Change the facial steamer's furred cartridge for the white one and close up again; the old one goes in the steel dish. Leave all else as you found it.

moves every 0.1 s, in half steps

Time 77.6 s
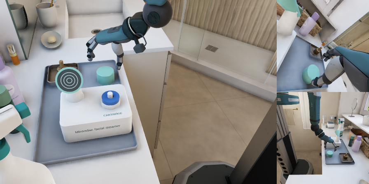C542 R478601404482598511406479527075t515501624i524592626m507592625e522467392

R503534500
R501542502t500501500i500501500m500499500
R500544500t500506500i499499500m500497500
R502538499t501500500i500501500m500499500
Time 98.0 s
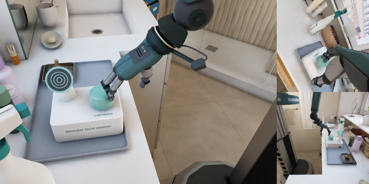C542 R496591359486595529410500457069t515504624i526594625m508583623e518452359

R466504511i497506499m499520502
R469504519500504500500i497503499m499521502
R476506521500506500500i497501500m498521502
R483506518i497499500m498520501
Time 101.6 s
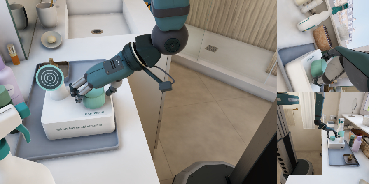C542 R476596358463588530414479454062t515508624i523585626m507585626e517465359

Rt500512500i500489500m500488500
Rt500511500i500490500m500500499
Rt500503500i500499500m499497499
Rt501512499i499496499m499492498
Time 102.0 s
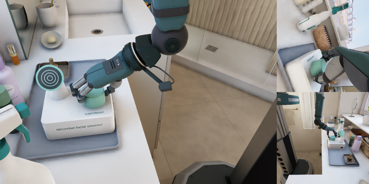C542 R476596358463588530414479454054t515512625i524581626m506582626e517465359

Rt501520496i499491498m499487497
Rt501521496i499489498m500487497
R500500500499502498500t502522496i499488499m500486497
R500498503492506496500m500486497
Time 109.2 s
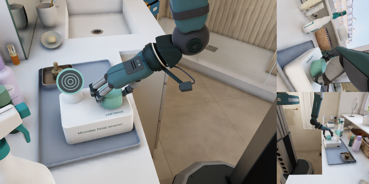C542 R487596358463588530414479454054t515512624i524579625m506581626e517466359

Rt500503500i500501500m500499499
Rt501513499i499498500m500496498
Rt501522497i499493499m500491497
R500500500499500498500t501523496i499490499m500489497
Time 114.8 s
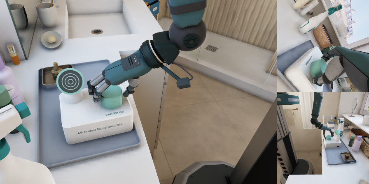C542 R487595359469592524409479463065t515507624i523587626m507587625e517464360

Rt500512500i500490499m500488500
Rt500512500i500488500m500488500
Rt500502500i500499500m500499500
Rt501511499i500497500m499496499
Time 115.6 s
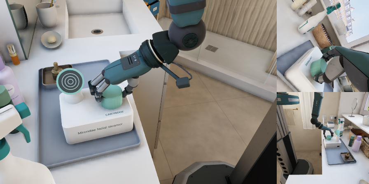C542 R487596359472594521408479468051t515514624i524580625m507582625e517464360

R498500504481518495500
R498500504476522495500t503524495m499486497
R498500504475524497500
R499502506475524497500
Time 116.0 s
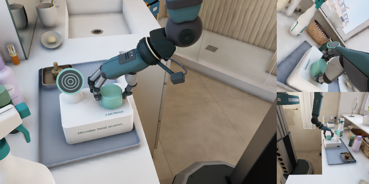C542 R487596358478597509403479487051t513514624i524579626m507581625e517462361

R499502506476524498500
R499502506474524499500
R500502507474526499500t508525496i498489498
R500502507476524501500
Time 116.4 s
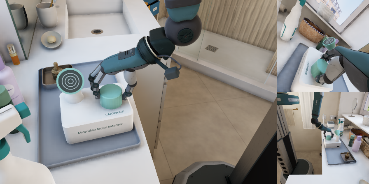C542 R487596358479598495402480508051t509514624i525578626m507581625e517462363

R502504506478522504500t511525496i497489498
R503504508481520505500t513525496
hold
R502502509496506501500t516525496
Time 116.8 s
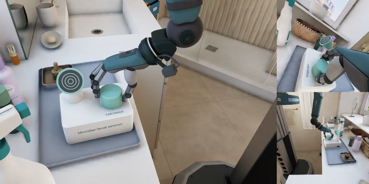C542 R487596358477596487404480518051t508515624i525578626m507582625e517464364

hold
Rt517525496
Rt513519498i497492499m499488498
Rt504506500i499497500m500496500
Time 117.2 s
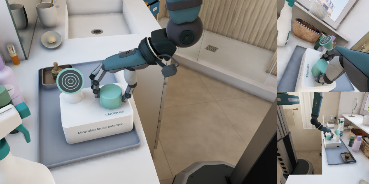C542 R487596358477596487404480518051t509514624i525579626m507582625e517464364

Rt499499500i500501500m500501500
Rt499497500i500503500m500503500
Rt500495500i500505500m500504500
Rt503490500i499510499m499509500
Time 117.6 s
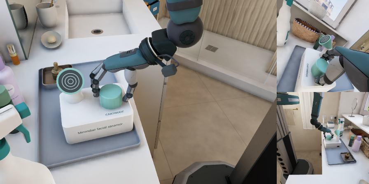C542 R487596359477596487404480520060t509510624i525584626m507587625e517464364

Rt505493500i498508499m499505500
Ri499504500m499501500
Rt503500500i499500500m500498500
hold
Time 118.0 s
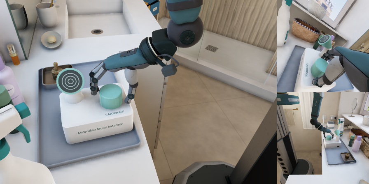C542 R487596359476596487404479520070t514505624i524590625m506590625e517464364

Ri500499500
Rt501500501
R500498500
R500484500t501500500
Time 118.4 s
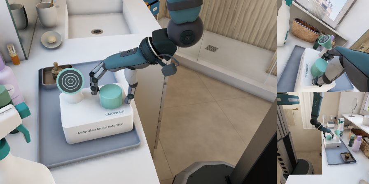C542 R487595359476596487404479520069t515505625i524589625m506589625e517464364

R500466500
R502444499
R507428500500498497500
R520426500506494491500
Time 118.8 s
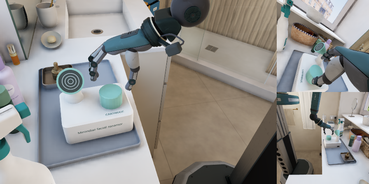C542 R488582359478597487404481519069t515505624i524589625m506589625e518452364

R533430497511490484500
R540434497512486483500
R543438497511486482500
R543444497511486482500
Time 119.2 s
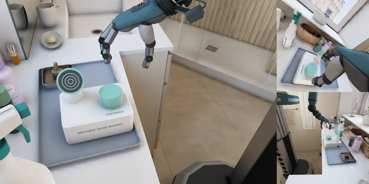C542 R498568359491599495401492508069t515505624i524589625m506589625e525432364

R539450498511486484500
R529460498508488487500
R519472498506492491500
R510486500
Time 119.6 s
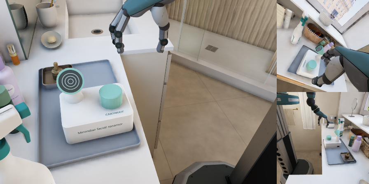C542 R504560359500600500400500500069t515505624i524589625m506589625e532420363

hold
hold
hold
hold
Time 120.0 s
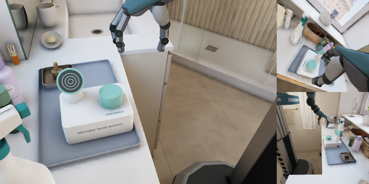C542 R504560359500600500400500500069t515505624i524589625m506589625e533420363

hold
hold
hold
hold
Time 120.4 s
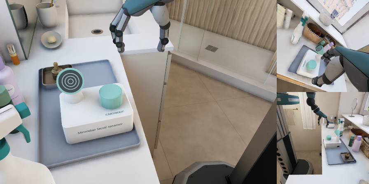C542 R504560359500600500400500500069t515505624i524589625m506589625e533420363

hold
hold
hold
hold
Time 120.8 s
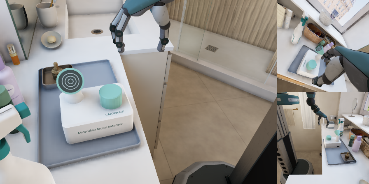C542 R504560359500600500400500500069t515505624i524589625m506589625e533420363

hold
hold
hold
hold
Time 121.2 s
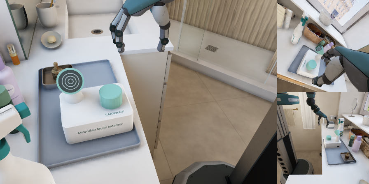C542 R504560359500600500400500500069t515505624i524589625m506589625e533420363

done
